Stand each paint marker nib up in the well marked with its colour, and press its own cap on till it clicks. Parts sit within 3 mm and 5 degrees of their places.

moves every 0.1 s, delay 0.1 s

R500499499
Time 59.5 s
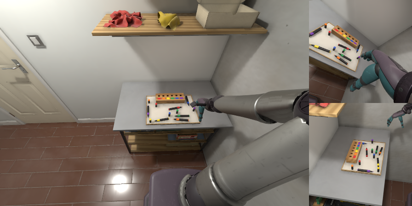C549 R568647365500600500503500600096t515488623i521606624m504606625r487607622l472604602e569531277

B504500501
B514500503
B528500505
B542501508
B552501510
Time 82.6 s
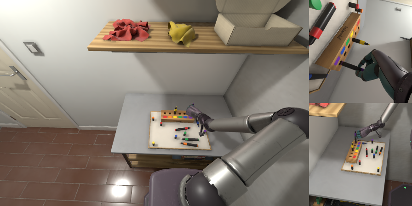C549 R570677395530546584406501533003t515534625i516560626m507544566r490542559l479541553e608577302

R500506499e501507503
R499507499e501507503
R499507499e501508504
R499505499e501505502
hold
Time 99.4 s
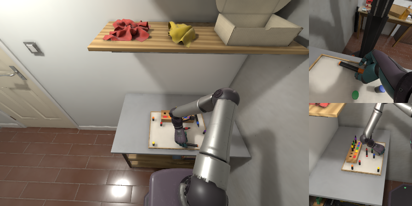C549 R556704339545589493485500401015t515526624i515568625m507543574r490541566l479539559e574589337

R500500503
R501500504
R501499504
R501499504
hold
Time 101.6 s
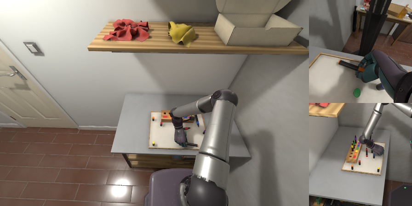C549 R557706340545589492482500402004t516532623i516560624m507543572r490540564l479539557e574591338

Rt500508498i501494498m500500497r500500497
R500495499t500504499i500497499m500500497r500500497l501501498
R500489500501500500500t500501500i500499500m500500497r500500497l500500498
R498479504506502500500m500500497r500501498l500501498
R496473509512505500500t500502500i500498500m500501498
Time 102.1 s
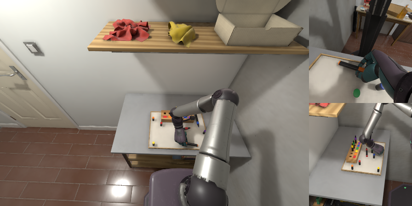C549 R556704340545589492482501402005t515532624i516561625m507544567r490540560l479540554e574590337

R492471516521510501500r499502500l500501500e510461480
R489472522528514502500t500503499i500497499
R487475527533516504500t500504499i500496499m500500501
R486477529534517506500i501496499
R485479530534518509500t501505499i501495499r500500499
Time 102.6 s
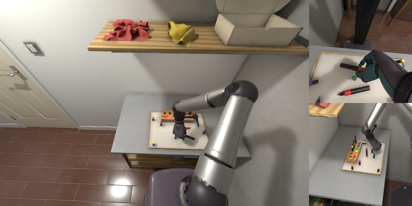C549 R552692351543588519464536414005t515533624i516561625m507544566r490541560l478541554e577573329

R485480531533518512500t501506498i501493498m500500499r500501498l500500499
R485482531532517514500t501507498i501492498m500500498l500500498
R486483531532516517500t500508498i501491498m500500497r500501498
R485483532531516520500t501509498i502491497r500501498l500501499
R486483532529515522500m499501498l500501499
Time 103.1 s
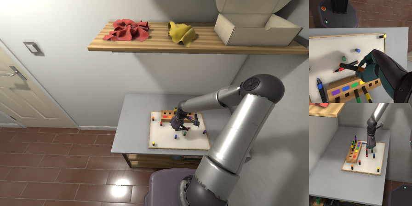C549 R545684366536579550435560453004t515533624i516560625m507544564r490542557l478541552e578557317

R485484533527514525500t501511497i501490497
R486485533526512527500
R486485533525511529500e496502505
R487485534524509530500e512515508
R487487534521507531500e531531509
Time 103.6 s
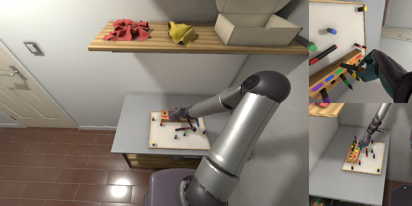C549 R537676382520565574408539491004t516534624i516560625m506545563r490543556l478542551e576552314

R489489533519505531500e541542509
R490494529515503525500e536542509
R492499523510501517500e525537509
R494504514506500509500e513526509
R497506506t500508498i501491497
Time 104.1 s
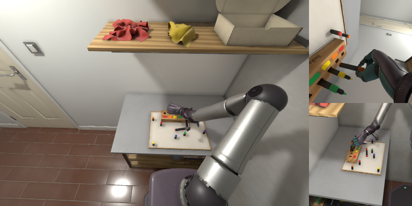C549 R531672396502551586400502501004t516534624i516560625m506545563r490543556l478542551e588567317

R499505501t500505499i501494498
Rt500503499i501496498m500499502r500499501l501499501
Rt501504499i501496499m500499503r500499502l501499502
Rr500499502
Ri500496499m500500502
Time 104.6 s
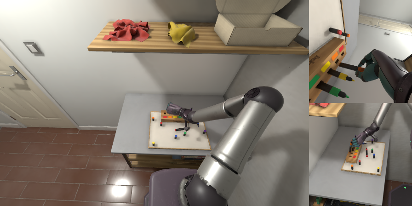C549 R531674397501549587400500501005t516533624i516560625m506544565r490542558l478541552e590571319

R500499499499500500500
R500498499495500501500
R500497499491501501500
R500496499487501502500
R500496499487502502500
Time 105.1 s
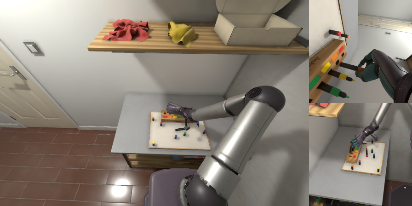C549 R531674397501555583400499502005t516533624i516560625m506544566r490542558l478541553e590570318

R500497499491501501500
hold
hold
hold
hold
R500501500500499499500
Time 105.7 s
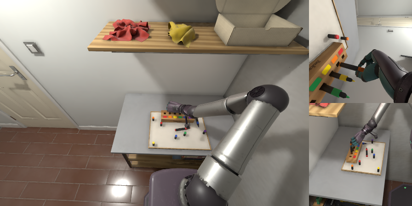C549 R531674397501564577400499503005t516533624i516560625m506544566r490542558l478541553e589567317

R500503500499499498500
R500504500499499498500
R500504499
R500505499
R500506499
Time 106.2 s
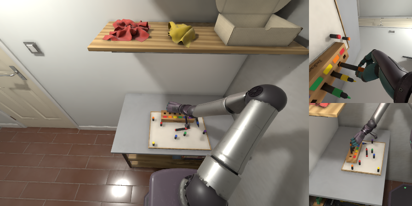C549 R531675397502564577400501502005t516533624i516560625m506544566r490542558l478541553e589568318

R500507499
R500508498
hold
R500502499
hold
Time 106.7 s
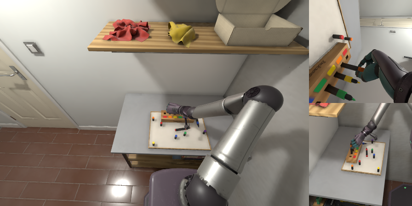C549 R531678397502564577400501502005t516533624i516560625m506544566r490542558l478541553e589570319

hold
Rt499505499i501495499m500500501r500500501l500499501
R500500499
R500505499
R500510499
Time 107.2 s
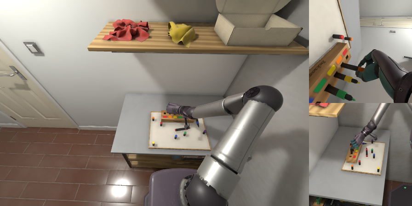C549 R531679397502564577400501502004t515533624i516560625m506544567r490542559l478540554e589570319

R500514499
R500515499
R500513499
R500511499t500503499i500496499e504512504
Rt500501500i500499500e503508502
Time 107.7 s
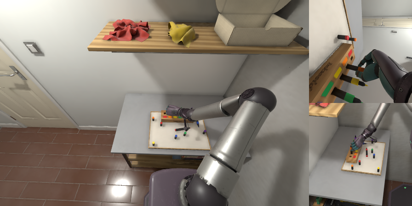C549 R531685397502564577400501502004t515533624i516560625m506544567r490542559l478540554e589575322

Rt500499500i500501500
Rt500497500i500503500
Rt500497500i500503500
hold
Rm500500502r500500502l500500502
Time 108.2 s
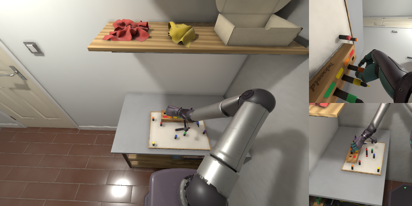C549 R531686397502564577400501502009t515530624i516563626m506544567r490542559l478540554e590576322

Ri499501500l501498503
R500499498m500500502
R500498496m500500502r500500502l501499503
R500497493m500500502
R500494488495500500500m500500502r500500502
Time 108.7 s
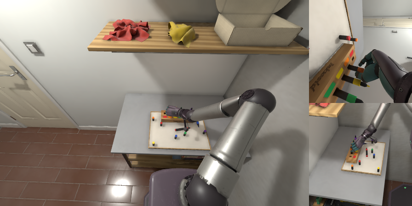C549 R531686396502564577400501502010t515529624i515565626m506544570r490542562l479538558e590576322

R500491485489500501500t500497500i500503500m500500502r500500502l500501501
R502490485483501501500m500500502e492477491
R503490487480502501500t500497500m500500502r500499501l500501501e471467499
R504491489478502500500m500500502r500499501l500500501e448460508
R505491489474504501500e430459512
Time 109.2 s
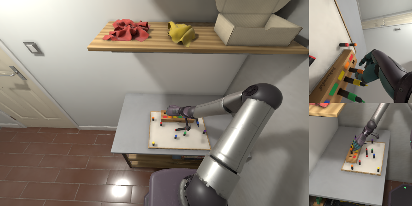C549 R532683390502579562400500503015t515526625i515568626m506544573r490541565l479539559e587568320

R509491487470506502500r500499501e428468512
R513492486466509503500e438481511
R517494486465513504500
R520497487466516505500
R521500488468519506500
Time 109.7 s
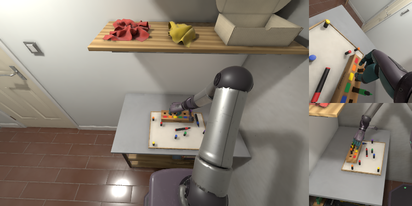C549 R537680383502598519401500515015t515526624i515568626m506544574r490540566l478539560e560556324

R522502488471522508500
R522504488474526509500
R523506488478529510500
R523508488482531511500e521511503
R522509488486533510500e525508498
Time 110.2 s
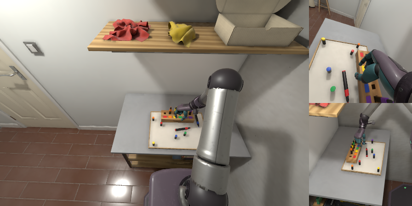C549 R546682377488597479414500551015t515526624i515568626m506544574r490540566l478539560e558561329

R522510487490534509500
R521511487493535508500
R520512487495536507500
R518515487497536506500
R516517488499535504500
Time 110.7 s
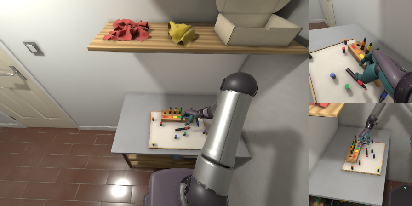C549 R555687372462590479453500588015t515526624i515568626m506544574r490540566l478539560e569563327

R512517490499530502500
R507516493500522500500
R503513496500513500500
R501509498
R500504499
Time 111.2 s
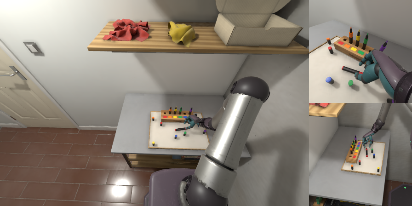C549 R558694369455589494488500599015t515526624i515568626m506544574r490540566l478539560e577565324

hold
hold
R500501499
R499510500500499500500
R499519501500498500500
R499524501
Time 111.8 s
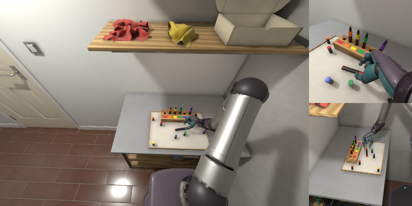C549 R559696369455589494488500599015t515526624i515568626m506544574r490540566l478539560e578567325

R500522501
R500518499
R500513499t500501500i500498500
R500508499t500505499i500494499r500500499l500500499
R500504499t500505500i500494500r500501500l501500500
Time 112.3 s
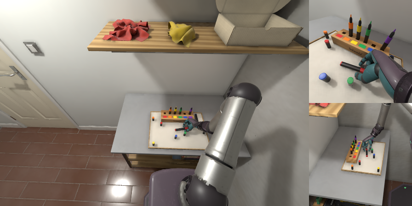C549 R558705370455589494486500599015t515526624i515568626m506544574r490540566l478539560e580575328

R500502499t500505500i500494500
Ri501495500r500500501
Rt500505500i501494500
Rt500506500
Rt499502499i500498499
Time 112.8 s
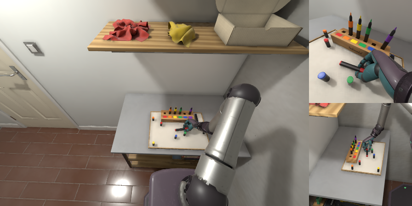C549 R558706370455589494487500599007t516530625i516560626m506544574r490540566l479539560e581576329

Rt500506498i501494498r500500499l500500499
Rt500510496i501490496m500500497r500500497l500500498
R499500499t500514496i502489496l500500497
R499496500t500513496m500500497r500500497
R499490500501499499500m500500497r500500497l501500497
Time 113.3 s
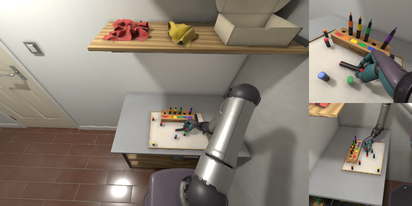C549 R558706370455589493487500599005t516531624i516557625m506544572r490540564l479539558e581576329

R498480500504496497500t501511497i501491497m500500497r500500497
R496471500508491495500t501506499i500494499m500500497r500500497l501501498
R493465502513485491500t501505499i500496499m500500497l500501498
R489463504518480488500i501495498r500501498
R485464506521477485500l499501499e489473486
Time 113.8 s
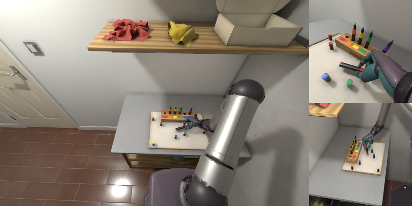C549 R557697370461592497477493597005t515531624i516558626m507544567r490540560l479540554e578568326

R482466508523477484500r499502500
R480468510523477483500
R478470512523477483500
R475474513523478483500
R474477515524479483500t501506499
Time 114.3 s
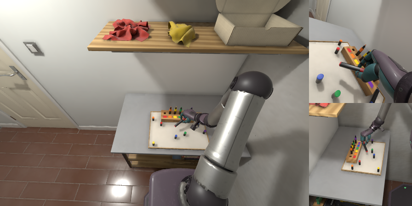C549 R550682376482596520441473576005t515531624i516558625m507544566r490542559l478541553e572557320

R472479516524479482500t501507498i501493498r500500499
R472482517525480481500t501509498i501492498m500500499
R470485517525481481500t501507498i501493498m500500498r500500498l501501499
R470488517525482481500t501506498i501494498m500500499r500500499l501500499
R470491518525482481500t501507498i501493498
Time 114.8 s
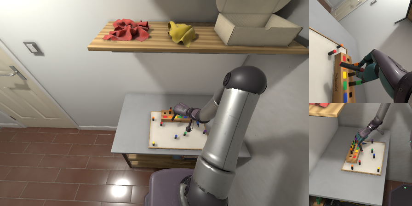C549 R538673384497585552413472541005t515532624i516558626m507544565r490542558l478541553e564552320

R470494519526482480500t501506499i501494499m500500501l500500501
R470500519525483480500t501507498i501493498
R472505518524485481500t501508498i501491497m500501500l500501500
R478510514519489485500t500505499i500494498l501500500
R485514510514493490500i500495498m500500501r500500501
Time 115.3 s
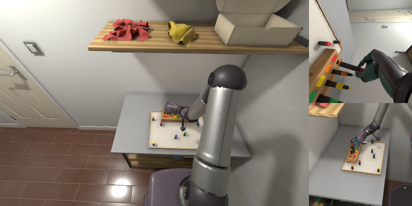C549 R525670394501560580401491508005t516532624i516558626m507544565r490542558l478541553e554555326

R493513504507496495500
R497510501l500499501
hold
hold
hold
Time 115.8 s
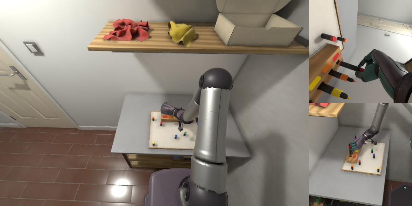C549 R521675397500549587400500501005t516531625i516558625m507544566r490542559l478540554e551562331

hold
hold
hold
R502500499
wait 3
R500500498502502500500
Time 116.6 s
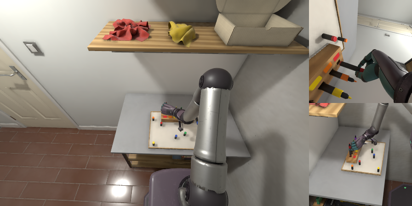C549 R521675397500550587400500501005t516531625i516558625m507544566r490542559l478540554e552562331

R499502497503503500500
R499504497
R500504499502501500500
R501505499
R501506499
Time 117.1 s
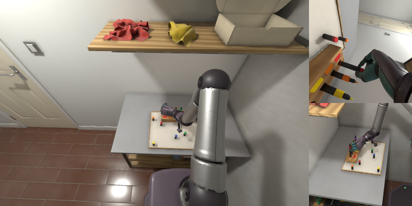C549 R521677397503547588400499503005t516531625i516558625m507544566r490542559l478540554e551564332

R501507499
R500507499
R500505499
hold
R501500499
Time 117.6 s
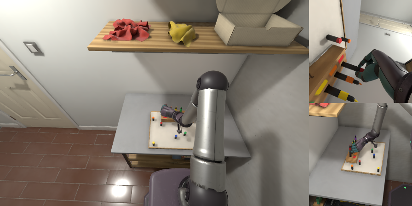C549 R521680397503547588400499503005t516531625i516558625m507544566r490542559l478540554e551566334

hold
hold
R501504499
R500510499
R500515499
R500516499
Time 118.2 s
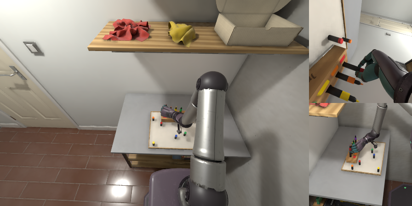C549 R521681397503547588400499503005t516531625i516558625m507544566r490542559l478540554e551568335

R501513499
R501510499t500504499i500496499
R501505499t500501500i500499500
Rt500499500i500501500
Rt500497500i500503500
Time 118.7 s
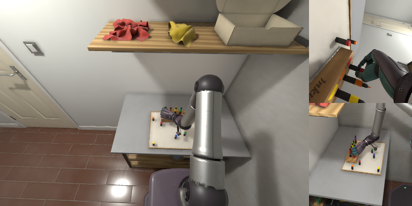C549 R521687397503547588400499503006t516531625i516559626m507544566r490542559l478540554e552573338

Rt500496500i500503500
hold
Rt500500499i499503500m500499503r500500502l500500502
Rt500501500m500499505l500499504
R500499498m500500505
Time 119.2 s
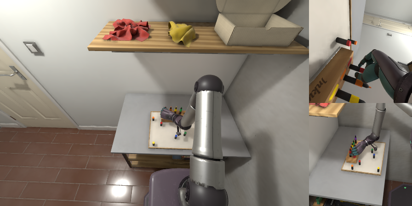C549 R521687397503547588400499503011t515527624i516563626m507544567r490542560l478540554e552573338

R501496491m500499503r500500502l501499503
R504494483m499500502l501500502
R517492475497500501500t499501500m499500502r500500502
R534492472494499503500t499500500i500501500r500500502
R552494476490498505500l500500501
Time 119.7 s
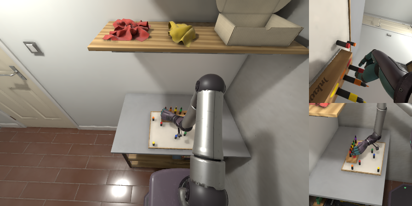C549 R523686392503547588400499503011t515528625i515564626m506543573r490542563l479539559e553571337

R563498483487497507500t500499500m500500501
R570501491485497508500r500499501
R572503494484497508500
R573504496483497507500r500499501
R572505496483497507500r500499501
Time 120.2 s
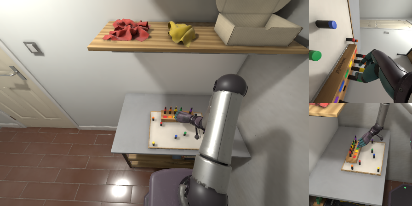C549 R549685385494563577401490500012t515528625i515565626m506543574r490541565l478539560e567568331

R571506497483497507500
R567508497484498507500
R557509498488498505500
R545511498492499503500
R528511498496499502500
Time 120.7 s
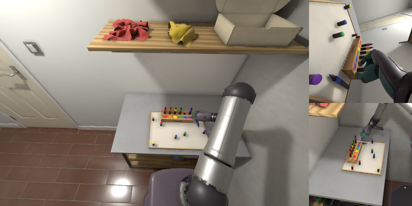C549 R579689383483579559402479500012t515528625i515565626m506543574r490540566l478539560e578577331

R514511499
R504508499
hold
hold
hold
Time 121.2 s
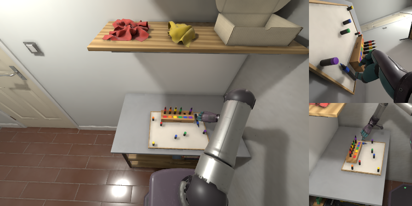C549 R587694383481581556403477500012t515528625i515565626m506543574r490540566l478539560e583584331

hold
hold
R499499500
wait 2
R499509500500501500500
R499519500
R499525500500501500500
R500523499
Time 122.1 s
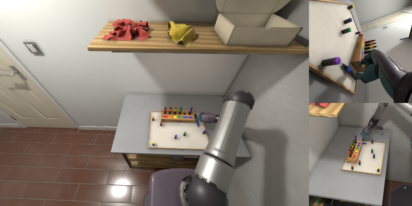C549 R587697383482581556403477501012t515528625i515565626m506543574r490540566l478539560e583586332

R500517499
R500512499t500502500i500499500
R500508499
R500505499t500506500i500494500
Rt500506500i500494500
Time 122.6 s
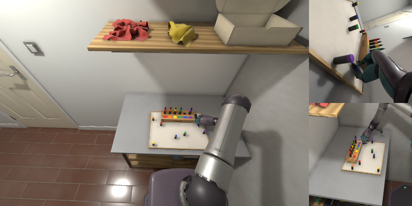C549 R587705383482581556403477501010t515529625i515565626m506543574r490540566l478539560e584593333

Rt501506500i501493500
R499500499t501503499i501496499
Rt501507497i501492497m500500498r500500498l501500498
Rt502511496i502488495m500500497r500500497
Rt501508497i501492497m500500497r500500497l501500497
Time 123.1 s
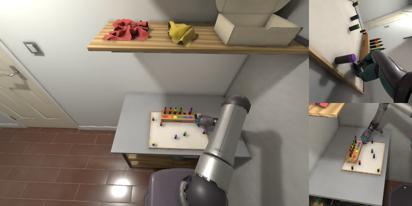C549 R587705383482581556403478501004t514533624i516559625m506543573r490540564l479539558e585593333

R500497499t501505499i501496499m500500497r500500497
R499494499499501500500m500500497r500500497l500500498
R499489499497506500500m500500497l500500498
R498484500495512500500m500500497r500501498l500501498
R497480501490521500500
R496478502487528501500
